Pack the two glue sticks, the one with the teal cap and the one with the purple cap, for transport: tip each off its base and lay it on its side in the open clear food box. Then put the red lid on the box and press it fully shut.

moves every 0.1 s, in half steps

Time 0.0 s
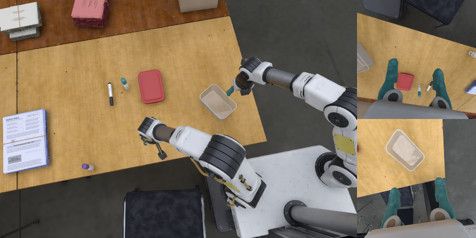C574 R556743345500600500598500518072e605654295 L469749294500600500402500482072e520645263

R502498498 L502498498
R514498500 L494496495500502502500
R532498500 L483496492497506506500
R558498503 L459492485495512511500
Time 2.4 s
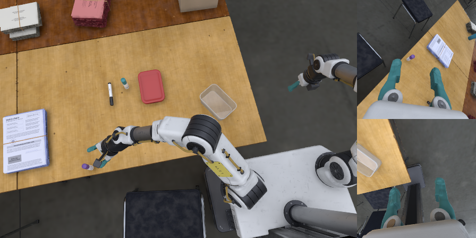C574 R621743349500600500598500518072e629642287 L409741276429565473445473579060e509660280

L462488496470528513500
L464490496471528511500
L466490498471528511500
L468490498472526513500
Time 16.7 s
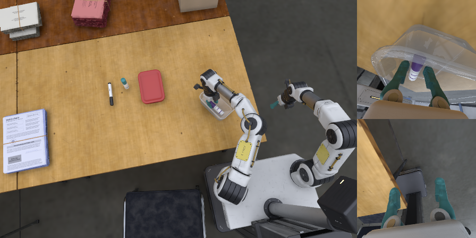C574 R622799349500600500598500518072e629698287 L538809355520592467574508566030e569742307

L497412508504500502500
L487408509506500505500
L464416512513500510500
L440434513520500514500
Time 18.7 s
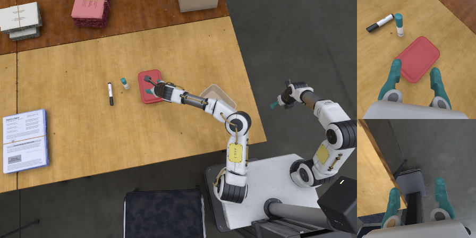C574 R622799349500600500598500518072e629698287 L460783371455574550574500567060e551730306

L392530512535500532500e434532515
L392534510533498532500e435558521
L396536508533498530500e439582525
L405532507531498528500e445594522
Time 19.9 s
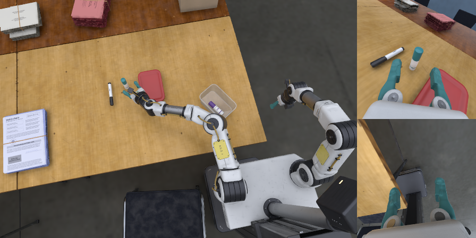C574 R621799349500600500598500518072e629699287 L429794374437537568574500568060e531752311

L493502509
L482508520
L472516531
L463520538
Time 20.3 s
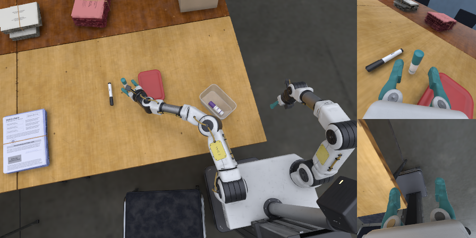C574 R622799349500600500598500518072e629699287 L424796379437538568574500568052e526754310

L461524544
L465520538
L473514527
L484504516
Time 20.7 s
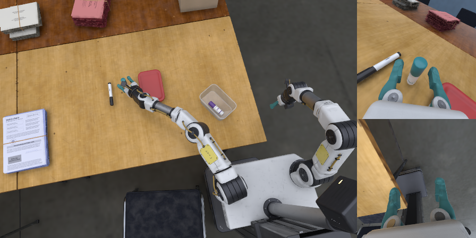C574 R621799349500600500598500518072e629699287 L418800386437538568574500568052e513761305

hold
hold
hold
L502496496500500502464
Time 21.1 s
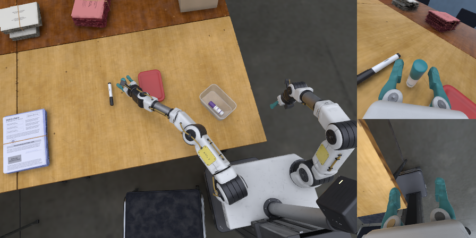C574 R621799349500600500598500518072e629699287 L417800386437538568574500568052e510763303

hold
hold
L502498498
hold
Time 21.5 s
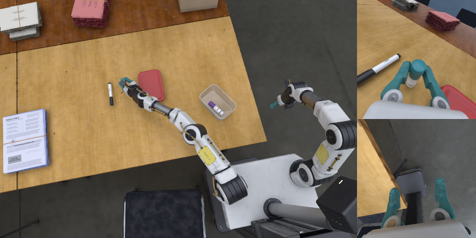C574 R621799349500600500598500518072e629699287 L417800386437537568574501568022e510763303

hold
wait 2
L502498498500500498490
hold
hold
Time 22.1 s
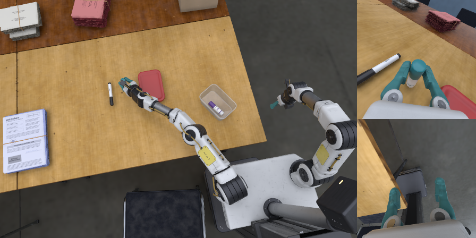C574 R621799349500600500598500518072e629699287 L417800386437538568574500568022e510763303

hold
hold
hold
L504488498
L504478496
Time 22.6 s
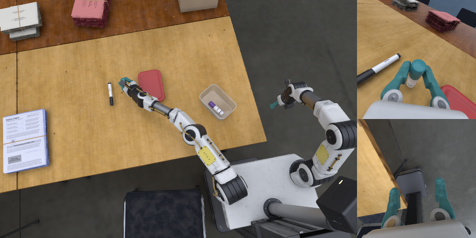C574 R621799349500600500598500518072e629699287 L417799387437538568574500568022e510763303

L515460496498500498500
L529452491493500495500
L560450487485500488500
L585456479478500479500
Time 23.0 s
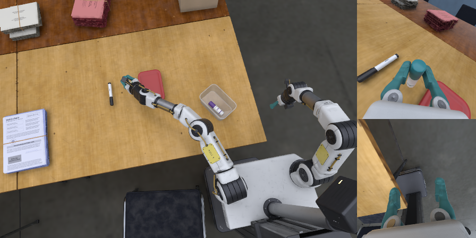C574 R621799349500600500598500518072e629699287 L424791385440544566574500567022e517754306

L606462474473500473500
L614466471467500470500
L620468469465500470500
L618472469465498470500
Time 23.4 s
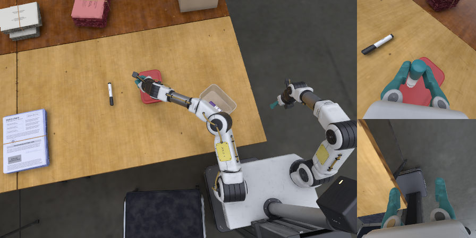C574 R621799349500600500598500518072e629699287 L445785381450566556575500567022e534739309

L618478471467498470500
L618486471467500470500
L618492471465500470500
L618498471465500470500
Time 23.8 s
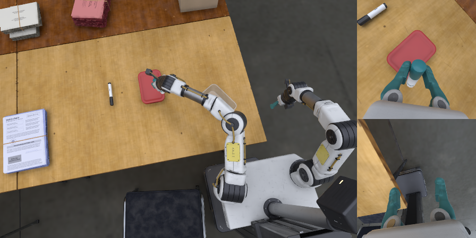C574 R622799349500600500598500518072e629699287 L467783375464584540574500567022e547733308

L618500471465500470500
L620502471465500470500
L620500471465500470500
L620502471467500470500
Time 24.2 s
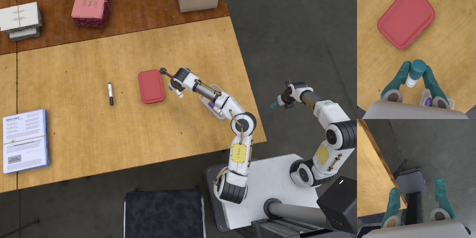C574 R622799349500600500598500518072e629699287 L489784370481596521574500567022e556731306

L620504471467500468500
L620510473467502468500
L622518476468502466500
L621524478470502466500
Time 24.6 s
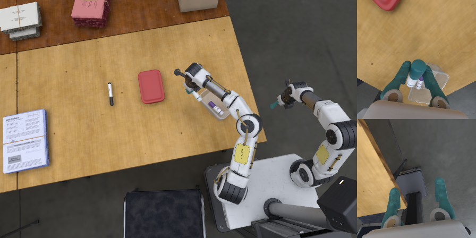C574 R622799349500600500598500518072e629699287 L511786366500600502575499566022e561730304

L621528478472502467500
L619530477474502467500
L617532479474502467500
L609528482475502469500
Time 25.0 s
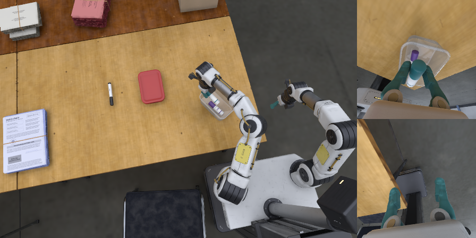C574 R622799349500600500598500518072e629699287 L530791362518598487575495566022e565732304

L586522486479502475500
L560514489486500482500
L531506493
L513502495
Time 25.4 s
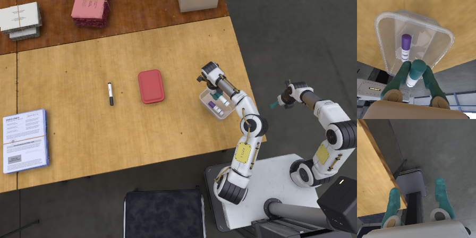C574 R622799349500600500598500518072e629699287 L543795360530593477574493567022e566733304

hold
hold
hold
L500508498
L502522498
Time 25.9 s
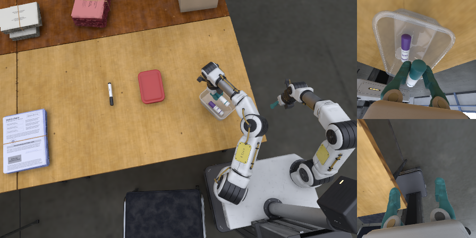C574 R622799349500600500598500518072e629699287 L544796360530593477574493567022e567734304

L504544498
L504560498
L504564498
L504560498500500500500
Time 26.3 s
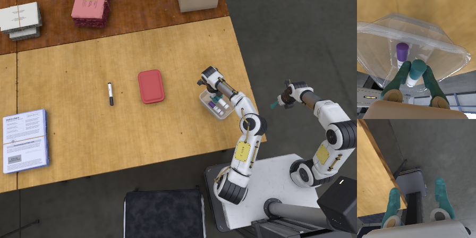C574 R622799349500600500598500518072e629699287 L544807361530593477574493567022e567738306

L504548498
L504538498
L502524498
L502516498500500500510
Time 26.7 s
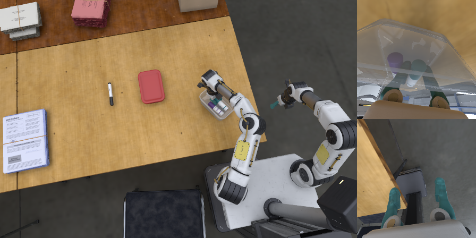C574 R622799349500600500598500518072e629699287 L545814360530592476574493567022e567742307

L500506500500500500508
hold
hold
hold
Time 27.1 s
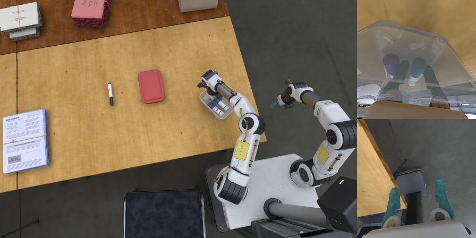C574 R622799349500600500598500518072e629699287 L545815361530592476574493566030e567742308

hold
hold
hold
L500488498
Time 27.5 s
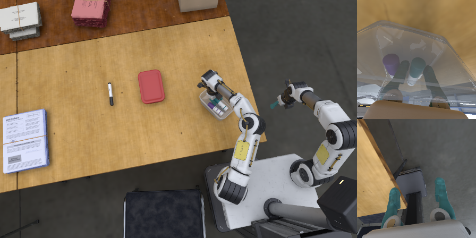C574 R622799349500600500598500518072e629699287 L545815361530592476574493567030e567742308

L498476498
L496452498
L492430497
L484412498502500500500
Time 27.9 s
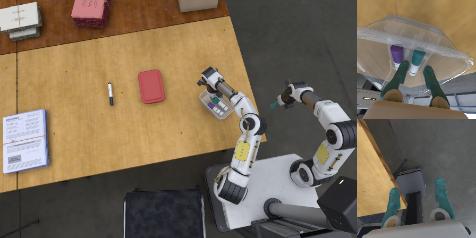C574 R622799349500600500598500518072e629699287 L544805361530593477574493567030e567739306

L474408499506498503500
L449420504511494509500
L424438511514492516500
L399458517520490520500
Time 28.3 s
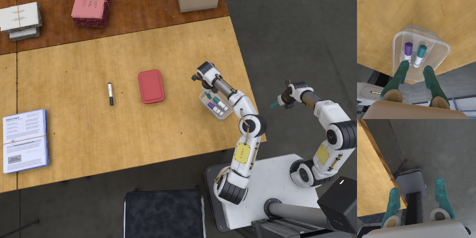C574 R622799349500600500598500518072e629699287 L534791362524596485572493569030e565732304

L387472521522488523534
L381482521525486525500
L377486520525486529500
L377492520525486529500e472514513
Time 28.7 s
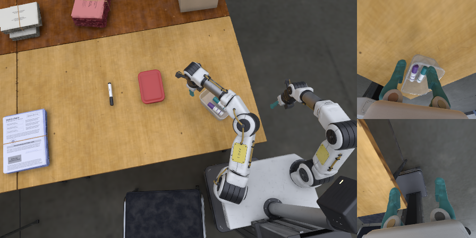C574 R622799349500600500598500518072e629699287 L511788366509600501567493573054e559731305

L377496522523486531500
L377500522523486531500
L379502520523486531500
L381512519523486531500
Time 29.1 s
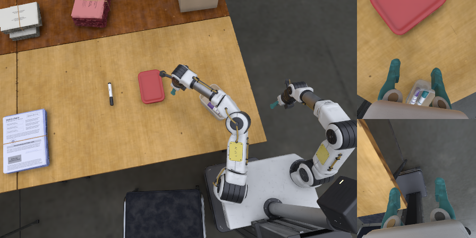C574 R622799349500600500598500518072e629699287 L489788371490598514562495579064e552735308

L385528519523486531500
L391546520521488529500
L397558518519488526500
L402562515517488526500
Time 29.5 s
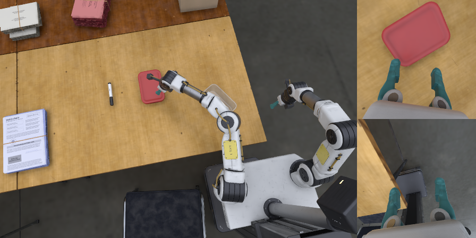C574 R622799349500600500598500518072e629699287 L468797375472593524556495583064e544742311

L410560512515488526500
L430548510512492521500
L451534506508494515500
L475516503
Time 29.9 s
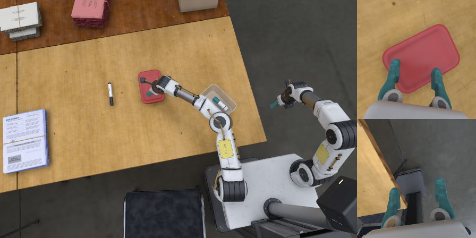C574 R621799349500600500598500518072e629699287 L456805377460587528552497585064e538750312

L490506501504498504500
hold
hold
L502498498
L502502498
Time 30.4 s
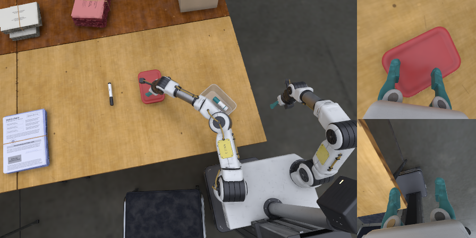C574 R622799349500600500598500518072e629699287 L455806377459586528552496586064e537751312

L502510498
L500518498
L500526498
L500526498
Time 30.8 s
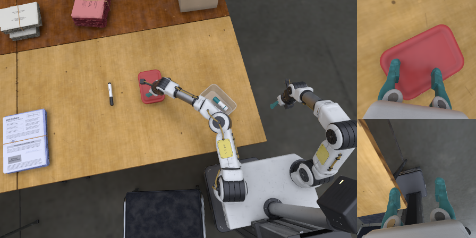C574 R622799349500600500598500518072e629699287 L455809377459586529552496586064e537753313

L502522498
L502514498
L502510498
L503506492500502500500
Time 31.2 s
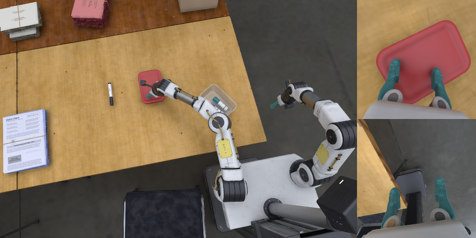C574 R622799349500600500598500518072e629698287 L455812377458586529552496586064e537754313

L504504482500506500500
L508504465500512498500
L514504445500518500500
L520504430498522498500
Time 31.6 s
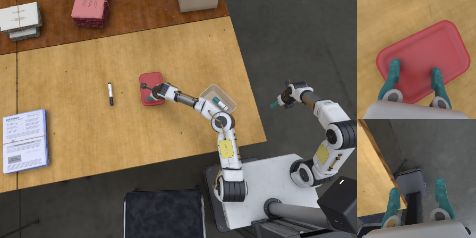C574 R622799349500600500598500518072e629699287 L456812373460586531556496583064e541749313

L523504420498526500500
L521504418498528498500
L524506416498528500500
L524506416498528498500
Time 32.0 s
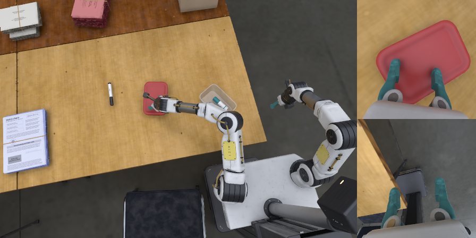C574 R622799349500600500598500518072e629699287 L460812357466586538570496571064e545737309

L526506414498528498500
L524506414498530498500
L524506416498530500500
L524506416498530500500
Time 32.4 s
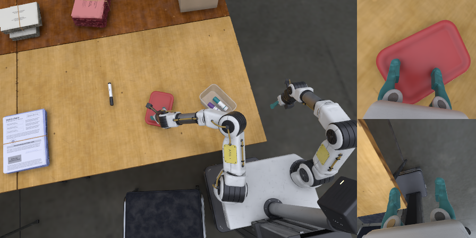C574 R622799349500600500598500518072e629699287 L465812342474586544582496557064e544727305

L524506416498530498500
L523506418498528498500
L523506420498528498500
L520506432498524500500
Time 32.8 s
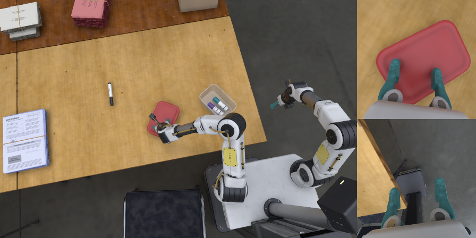C574 R622799349500600500598500518072e629699287 L469812328482586548591496541064e542722301

L516506447498520500500e492498497
L510506467
L506506483
hold
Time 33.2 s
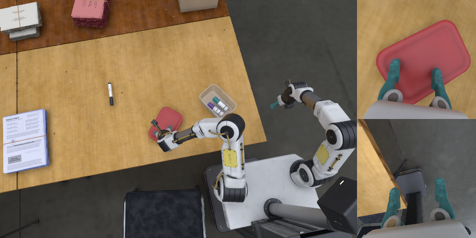C574 R622799349500600500598500518072e629699287 L471812321486586549594496533064e541721300

L500506496498502500500
hold
hold
L500496496
L500486496498500500500
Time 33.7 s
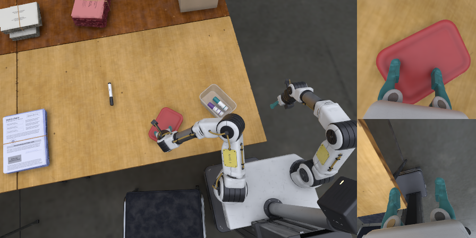C574 R622799349500600500598500518072e629699287 L471812320487586549594496533064e541721300

L502472500496498500500
L504460504494494501500
L509462513490488503500
L512472521486480502500
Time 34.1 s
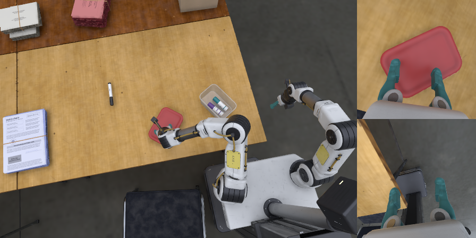C574 R621799349500600500598500518072e629699287 L472806321484588545593498536064e545718298

L515482530482474502500
L514488532479470504462
L516492532477468503500
L516494532477468503500
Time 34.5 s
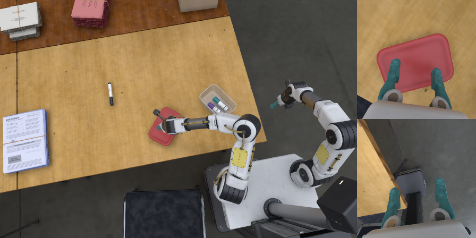C574 R622799349500600500598500518072e629699287 L475804328475593528584506554064e556721299

L518496534478468501500
L518498534476468501500
L518498532476468499500
L518500532476470499500
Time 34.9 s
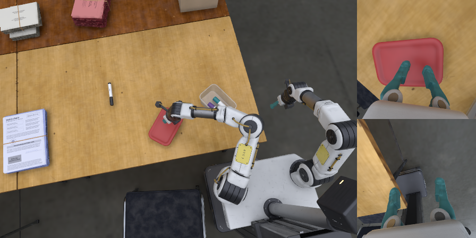C574 R622799349500600500598500518072e629699287 L478804334472595510573515567026e564731304

L518498532476470497500
L520498533476470497500
L520496535476468495500
L520496535477470493500
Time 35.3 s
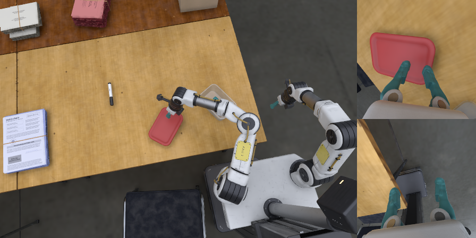C574 R622799349500600500598500518072e629699287 L482803341474596486557527578026e564741308

L520496533477472493500
L519496530479474492500
L515496524483480494500
L510496515489486495500
